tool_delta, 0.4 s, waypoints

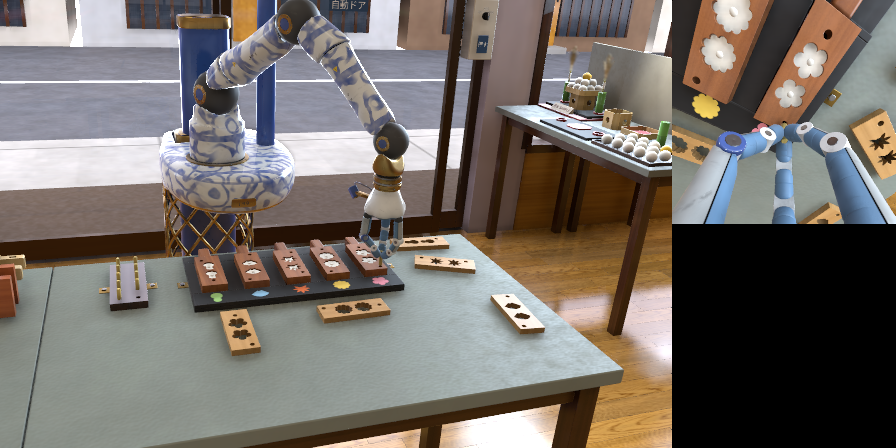R 129 596 1328, -1 100 1, 95 0 30, 2, tips 0 -8 146, 8 4 146, -9 5 146. Base. Camera 664, 2 37 93, 100 -5 0

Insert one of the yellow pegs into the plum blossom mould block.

R500500508499500500499t500513493i483491488m518490488 B500500500
